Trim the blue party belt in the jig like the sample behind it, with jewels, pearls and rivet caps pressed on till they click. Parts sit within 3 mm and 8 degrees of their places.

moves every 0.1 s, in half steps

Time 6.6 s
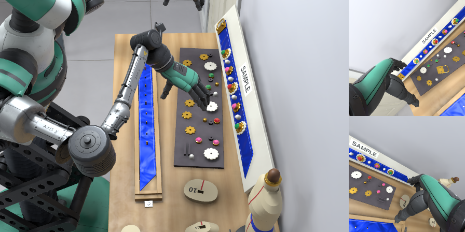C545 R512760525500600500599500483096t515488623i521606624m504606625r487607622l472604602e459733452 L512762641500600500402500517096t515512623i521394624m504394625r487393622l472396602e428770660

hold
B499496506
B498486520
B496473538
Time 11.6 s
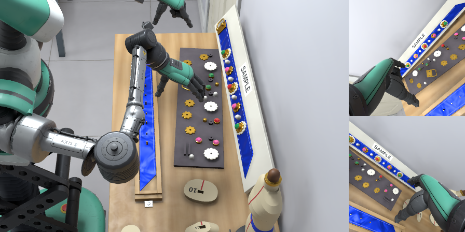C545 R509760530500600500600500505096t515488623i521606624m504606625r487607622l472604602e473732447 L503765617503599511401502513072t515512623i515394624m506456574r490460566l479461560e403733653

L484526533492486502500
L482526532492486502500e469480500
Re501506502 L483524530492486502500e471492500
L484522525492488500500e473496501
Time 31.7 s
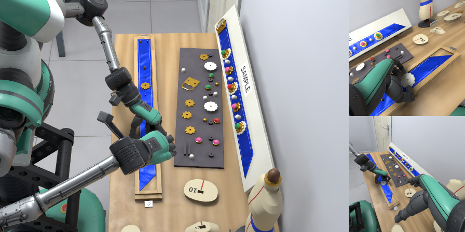C545 R486755469477591535576494564096t515488623i521606624m504606625r487607622l472604602e407727397 L484818533494594467402501521024t517480607i517427608m506455564r490457556l478459551e434763635

L500514500
L500512500
L500508500
hold
hold
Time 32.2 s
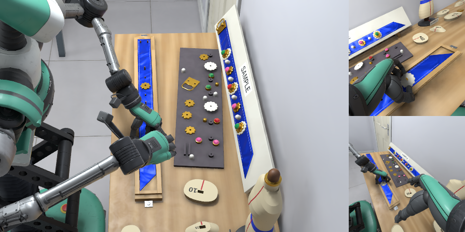C545 R486755469477591535576494564096t515488623i521606624m504606625r487607622l472604602e407727397 L484820533494594467402501521024t517480607i517427608m506455564r490457556l478459551e433764635

Lt500495499i501506499m500500499
Lt499500500i500501500m500500501
Lt500501500i500499500m500500501
Lt499502500i500498499m500500501
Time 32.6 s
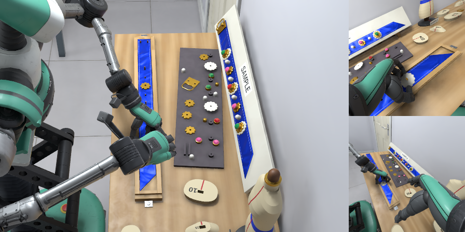C545 R486755469477591535576494564096t515488623i521606624m504606625r487607622l472604602e407727397 L484820533494594467402501521025t517481606i517426608m506455564r490457556l478459551e434764635

Lt498503501i499497500
Lt498504501i500496500m500500499
Lt499507503i499495502m500501503r500501502l500501501
Lm500501506r500503504l501502505
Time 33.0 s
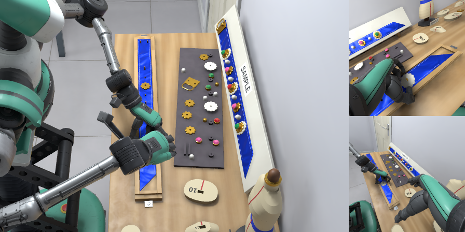C545 R486755469477591535576494564096t515488623i521606624m504606625r487607622l472604602e407727397 L484820533494594467402501521029t516483607i516422609m506456566r490458558l478459552e434764635

Lt498507503i499498501m500501507r500502506l500501504
Lm500500506r500500504l501501503
Lt498506502m500500504r500500503l500500502
Lr500500502
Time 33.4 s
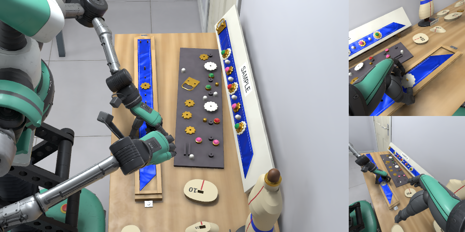C545 R486755469477591535576494564096t515488623i521606624m504606625r487607622l472604602e407727397 L484819533494594467402501521031t516485608i515420609m506457573r490460563l478461556e434764635

Lt498506502r500500502l500500502
L496506501t497506502m500500501r500500502
L496498501r500500502l501500502
L496486501t497507502
L505468505504502499500
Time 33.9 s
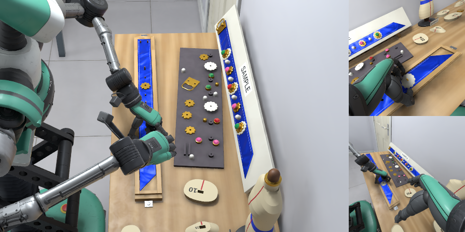C545 R486755469477591535576494564096t515488623i521606624m504606625r487607622l472604602e407727397 L484818533493594467402500521036t514490610i515420609m506457574r490460566l479461559e434763635

L522450511508504498500t500499499l500500501
L545450520513506496500t502496498
L570464534519508495500t502495498e530462496
L587480544523512493500
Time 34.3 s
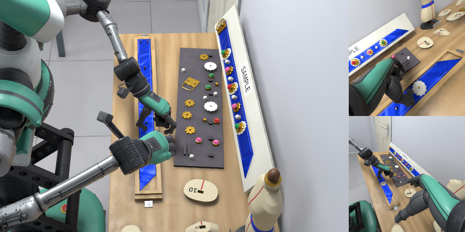C545 R486755469478591535576494564096t515488623i521606624m504606625r487607622l472604602e407727397 L493810538495597477403501525034t515487609i515420609m506457574r490460566l479461560e438757635

L594490546525512493500
L590498545525510493500
L583504543523508493500
L566514533517508495500
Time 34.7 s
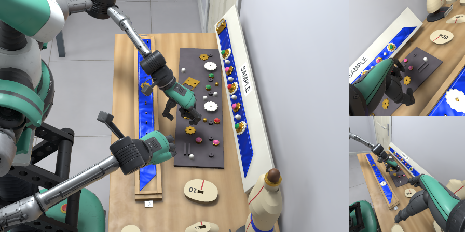C545 R486755469477591535576494564096t515488623i521606624m504606625r487607622l472604602e407727397 L513809548498600495406500533032t516486608i515420609m506457574r490460566l478461560e445753632

L541524522512506497500
L522522511
L507510504
hold
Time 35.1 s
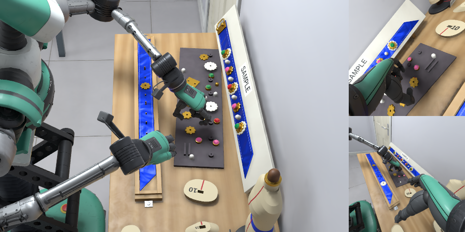C545 R486755469477591535576494564096t515488623i521606624m504606625r487607622l472604602e407727397 L519813551500600500407500536032t516486608i515420609m506457574r490460566l478461560e446754629

hold
hold
L499522498t500499500i500501500e503502497
L499542498t500496499i500504499m500500499r500500499l500500499
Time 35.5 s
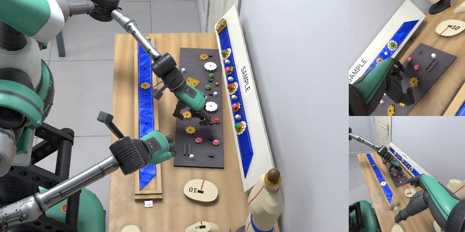C545 R486755469477591535576494564096t515488623i521606624m504606625r487607622l472604602e407727397 L519815551500600500407500536032t516486608i515420609m506457574r490460566l478461560e447754629

L500544500t500498498i500502498m500499500r500500501l501500500
L501536502t500498500i500502500m500500499r499500500
L498526501t501494498i501506498m500500498r500500498l500500498
L498518501t500500499i500501499m500501500r500501500l500501500
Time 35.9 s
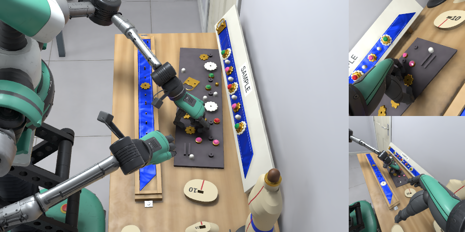C545 R486755469477591535576494564096t515488623i521606624m504606625r487607622l472604602e407727397 L519823551500600500407500536026t516482607i516425608m506456573r490460565l479461559e446757628

L500510500m500500501r500500501l500500501
Lt500503500
L500500500502500499500i499498501
hold
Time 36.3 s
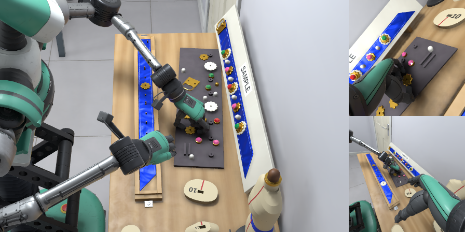C545 R486755469477591535576494564096t515488623i521606624m504606625r487607622l472604602e407727397 L519824551500600500407500536026t516482606i516425607m506456574r490460566l479461560e446758628

Li499498501
L498502501t500498500i500502501
Lt501495500i501504501
L500502500
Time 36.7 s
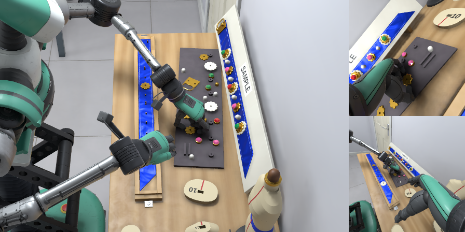C545 R486755469477591535576494564096t515488623i521606624m504606625r487607622l472604602e407727397 L519824551501600501407500536023t516480606i517426608m506456574r490460566l479461560e446758628

Li501505500
Lt500498500i500505500
Li500505500
Lt500499500i500505500
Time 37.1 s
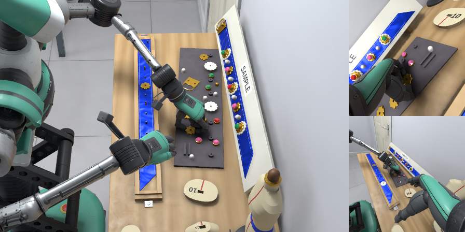C545 R486755469477591535576494564096t515488623i521606624m504606625r487607622l472604602e407727397 L519824551501600501407500536018t517477606i517431607m506456574r490460566l479461560e446758628

Lt501497500i501505500
Lt500501500i500500501
Lt500498499i500503499m500500499r500500499l500500499
L498500501t500497499m500500497r500500497l500500497
L498494501t500496499i501504499
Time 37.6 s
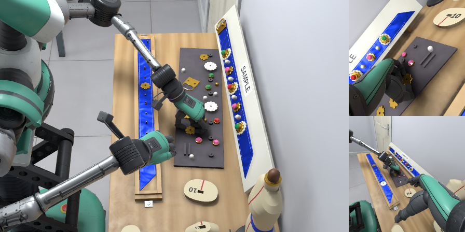C545 R486755469477591535576494564096t515488623i521606624m504606625r487607622l472604602e407727397 L519824551500600501407500536017t517476606i517432607m506456573r490460565l478461559e446758628

L500484500t500496499m500500497r500500497l501500497
L499468498i501505499m500500498r500499498
L497454497t500495498m500500498r500499498l500499498
L485436492i501506498m500500497r500499498
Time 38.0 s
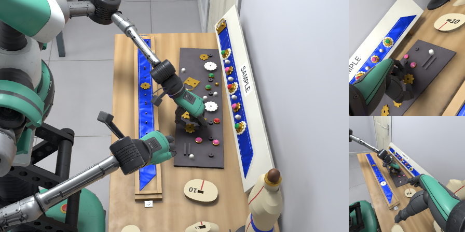C545 R486755469477591535576494564096t515488623i521606624m504606625r487607622l472604602e407727397 L519818551500600501407500536016t517475606i517432608m506456570r490459562l479460556e446756629

L471424485500498500500t501494498i501507497r500499498l500499498e499468513
L447434473t501493498i501508496m500500497r500499498
L427454460
L412478454t500492497i501510496m500499498r500499498l500500498
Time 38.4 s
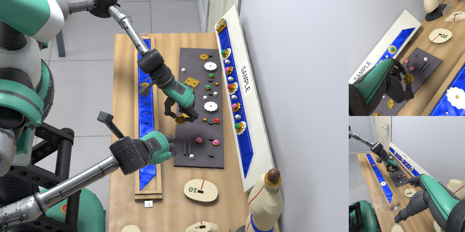C545 R486755469477591535576494564096t515488623i521606624m504606625r487607622l472604602e407727397 L508805546501600501406501535016t517475607i517432608m506456566r490458560l478459554e446751631

L407494451
L412502454t501490497i502511496m500499498r500499497l500499498e506514490
L424504459500498500500e510512485
L444508470
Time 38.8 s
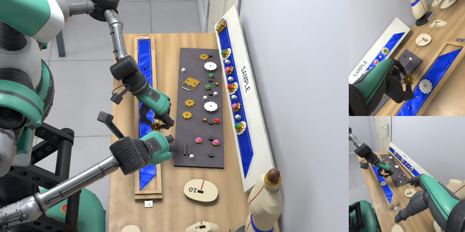C545 R486755469477591535576494564096t515488623i521606624m504606625r487607622l472604602e407727397 L489804536501600500406501534016t517475607i517433608m506455564r490457557l478459552e447754629

L463514479
L481520491
L493518498
L500516500
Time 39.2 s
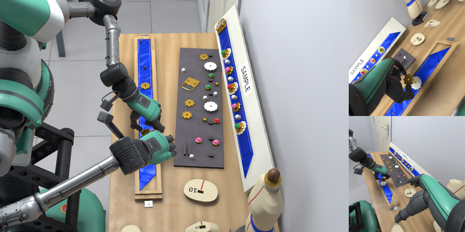C545 R486755469477591535576494564096t515488623i521606624m504606625r487607622l472604602e407727397 L484807534501600500406501534016t517475607i517433608m506455564r490457557l478458551e447757628

L500514500
L500508500
hold
hold
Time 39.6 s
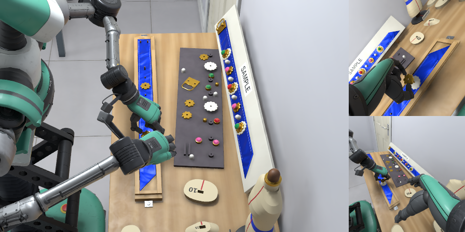C545 R486755469477591535576494564096t515488623i521606624m504606625r487607622l472604602e407727397 L484809534501600500406501534016t517475607i517433608m506455564r490457557l478458551e446758628

L501512504488500508500
L502524506475500513500
L502528506478500510500
L501526504489500505500
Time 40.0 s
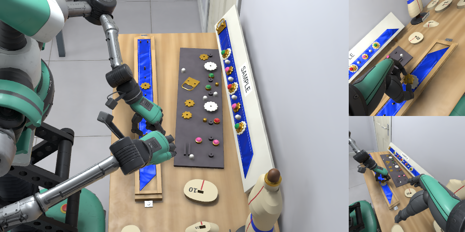C545 R486755469477591535576494564096t515488623i521606624m504606625r487607622l472604602e407727397 L484813534494599488406498534016t517475607i517433608m506455564r490457557l478458551e442759631

L499522502
L500516500
L500508500
hold
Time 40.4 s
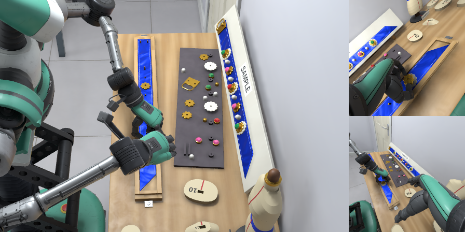C545 R486755469477591535576494564096t515488623i521606624m504606625r487607622l472604602e407727397 L484817534493599487406498534016t517475607i517433608m506455564r490457557l478458551e441760632

hold
hold
L500504500
L500506500
L500508500
